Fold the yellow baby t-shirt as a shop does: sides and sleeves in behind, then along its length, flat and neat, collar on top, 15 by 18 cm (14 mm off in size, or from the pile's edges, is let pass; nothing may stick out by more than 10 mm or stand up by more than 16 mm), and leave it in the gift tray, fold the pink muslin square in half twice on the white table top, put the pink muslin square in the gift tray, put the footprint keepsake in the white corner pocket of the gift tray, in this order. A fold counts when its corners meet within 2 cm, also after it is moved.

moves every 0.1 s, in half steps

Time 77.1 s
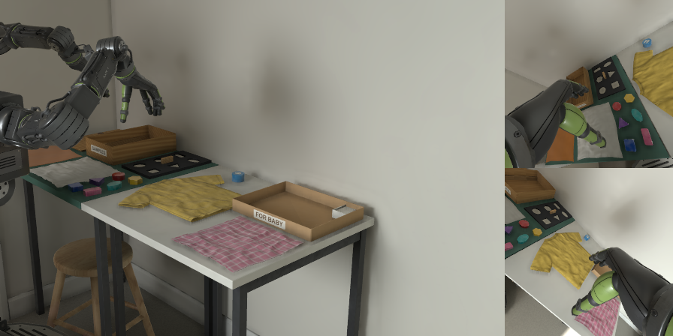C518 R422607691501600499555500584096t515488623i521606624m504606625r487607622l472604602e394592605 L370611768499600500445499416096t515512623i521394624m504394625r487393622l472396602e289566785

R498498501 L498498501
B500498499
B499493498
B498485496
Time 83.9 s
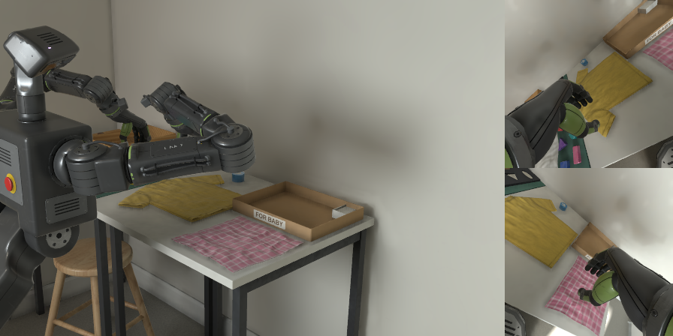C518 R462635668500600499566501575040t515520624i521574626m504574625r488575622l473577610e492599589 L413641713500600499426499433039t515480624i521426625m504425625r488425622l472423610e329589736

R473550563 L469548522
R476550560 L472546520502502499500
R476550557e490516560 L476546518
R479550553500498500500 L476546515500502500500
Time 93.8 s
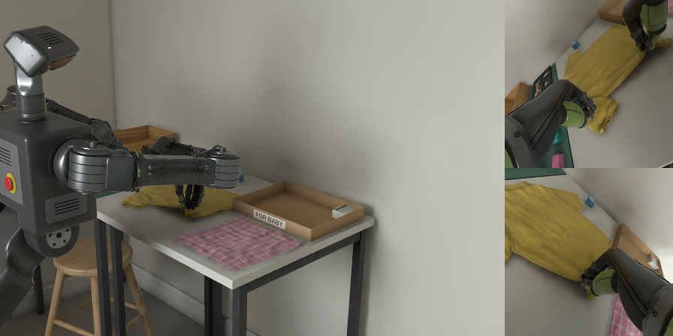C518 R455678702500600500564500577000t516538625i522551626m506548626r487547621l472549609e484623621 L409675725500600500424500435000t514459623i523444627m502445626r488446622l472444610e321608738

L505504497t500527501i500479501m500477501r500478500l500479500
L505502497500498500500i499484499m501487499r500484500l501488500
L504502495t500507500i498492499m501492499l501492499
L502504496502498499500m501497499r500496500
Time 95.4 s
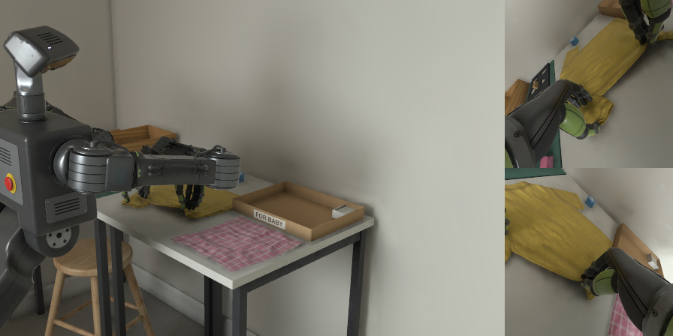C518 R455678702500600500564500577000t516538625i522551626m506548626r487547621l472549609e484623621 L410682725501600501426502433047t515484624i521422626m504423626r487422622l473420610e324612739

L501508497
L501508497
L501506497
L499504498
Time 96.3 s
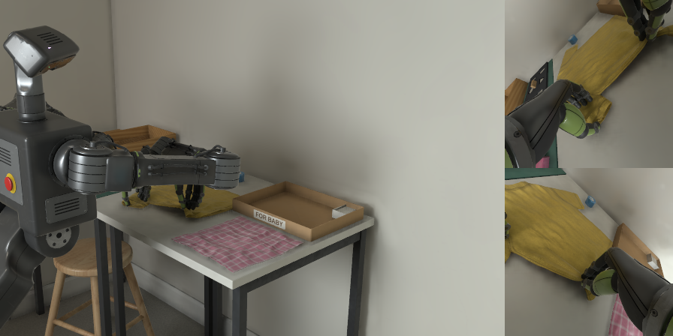C518 R455678702500600500564500577000t516538625i522551626m506548626r487547621l472549609e484623621 L411685725501600501426502433045t515484625i521423626m504424626r487423622l473420610e325614739

L503502501t500495500i500506500m500505500r500506500
L504502502t500495500i500506500m500506500r500506500l500504500
Lt500495500i500506500m500505500r500506500
L503502501t500494500i500506500m500506500r500506500l500504500
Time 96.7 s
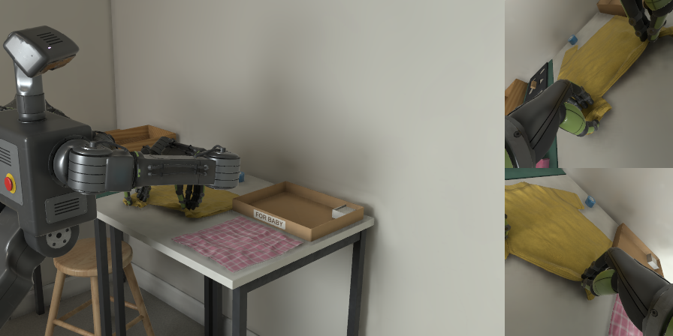C518 R455678702500600500564500577000t516538625i522551626m506548626r487547621l472549609e484623621 L411685725501600501426502433031t514478625i521432626m504432626r487432622l472427609e325614739

L504502502t501494500i500506500m500506500r500506500l500504500
L504502502t501494500i500507500m500506500r500506500l500504500
L503502501501500497500t501494500i500507500m500506500r500506500l500505500
L503502501t500494500i500507500m500506500r500506500l500505500e504498500
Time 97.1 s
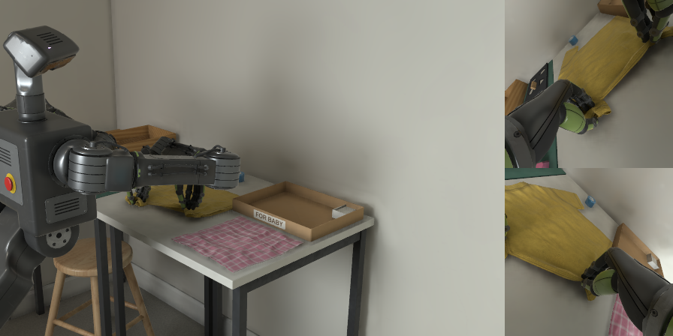C518 R455678702500600500564500577000t516538625i522551626m506548626r487547621l472549609e484623621 L412685726502600502426502433018t515472625i521439626m504439626r487439622l472431610e326614739

L501502502t500494500i500507500m500506500r500506500l500506500
L504502502t500494499i500508499m500506499r500506500l500506500
L503502501t500493500i500508499m500506500r500506499l500506500
L503502501t500494500i500507499m500505500r500506499l500506500
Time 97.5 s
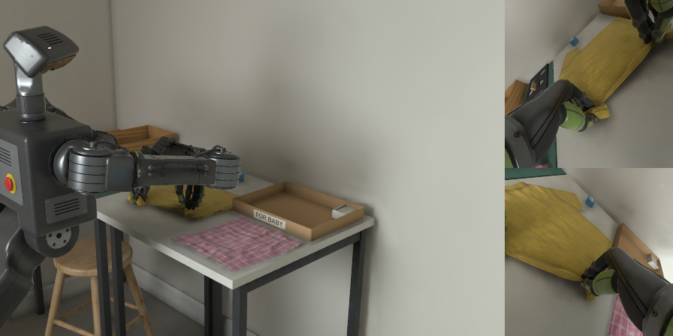C518 R455678702500600500564500577000t516538625i522551626m506548626r487547621l472549609e484623621 L413685727503600502426503433003t515465625i522448626m504447625r487447622l472439610e326613739

L503500501t500495500i500506499m500505500r500506500l500506500
L503502501t500492499m500506499l500506500
L504502502t501492498i499504499m500502499l500508500
L504502502502500499500t502482494i498508497m501504498
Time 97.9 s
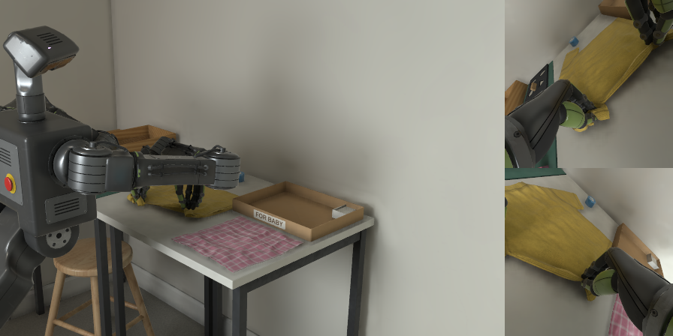C518 R455678702500600500564500577000t516538625i522551626m506548626r487547621l472549609e484623621 L414684728502600501426503433000t514465626i522451625m504451626r487453622l472447610e327613739

Lt503474490i498513494m501506496
Lt503473490i498515494m501507497
Lt503473490
Li495513494
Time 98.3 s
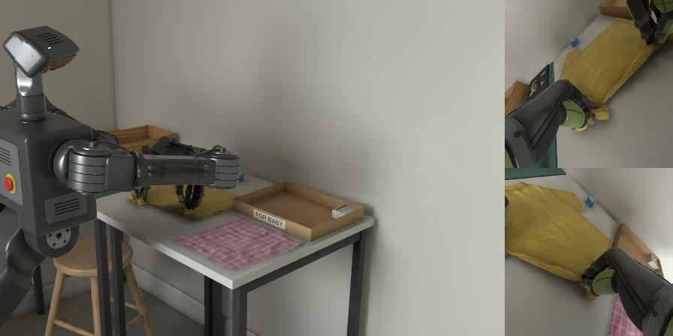C518 R455678702500600500564500577000t516538625i522551626m506548626r487547621l472549609e484623621 L414685728503600502426504433000t515462625i524450626m505451625r487453622l472451610e327613739

hold
Li496515494
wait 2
Li494512495
hold
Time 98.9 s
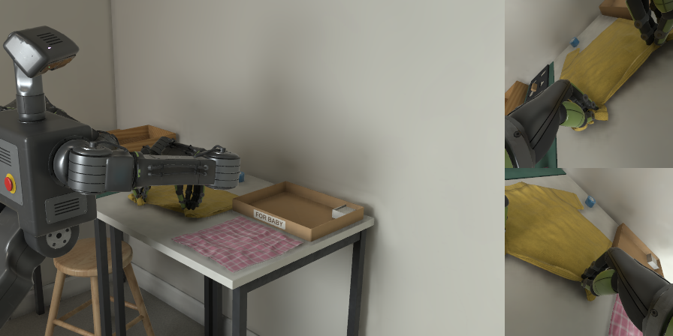C518 R455678702500600500564500577000t516538625i522551626m506548626r487547621l472549609e484623621 L414684728503600502426504433000t515462625i526452625m505450626r487453622l472451610e327613739

R502498499 L501498497498500501500
R503498501498500504500 L502490499498500504500
R504496502496500505500 L504482502496500505500
R504494502494500506500 L505476504494500506500m500508496
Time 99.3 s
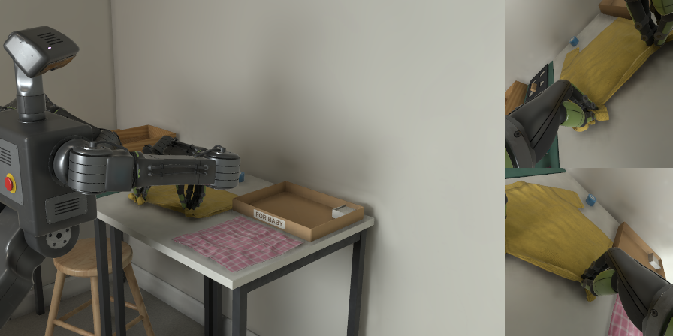C518 R455679702498600498564502577000t516538625i522551626m506548626r487547621l472549609e484623621 L414683728501600501426501433000t514462625i526453625m505450626r487453622l472451610e327612740

R504494502493500507500 L508474505493500507500
R505496504491498505500 L510474508494500509500
R506496506491500505500 L511474510492500510500
R505496504491500508500 L512474511490500511500
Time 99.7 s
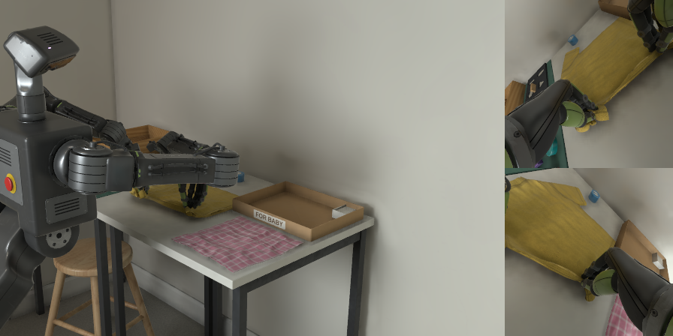C518 R456678704494599491564511576000t516538625i522551626m506547625r487547621l472549609e483622622 L416678730494600494426492433000t514462625i525453625m504450626r487453622l472451610e329608740

R507496503491500508500 L513478513490500511500
R508496505491500508500 L517480516492500510500e523480500
R506498506491500508500 L517484516492500510500e528482499
R506498506491500508500 L517486516490500511500e528488499
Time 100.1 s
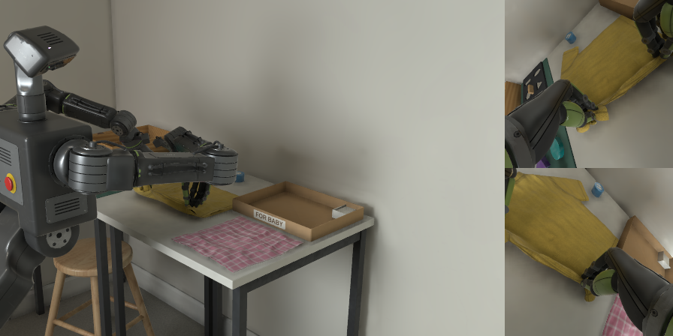C518 R457677705488598484563520575000t516539625i522551626m506546625r487547621l472549609e482621624 L419674734486598487427481434000t514462625i525453625m504451626r487453622l472451610e334604740

R508498505492500510500 L518488517490500511500e528494499
R506496506492500510500 L519490516492500510500e529492498
R505496504493500507500 L518490514494500509500
R507498503493500504500 L516494514494500509500
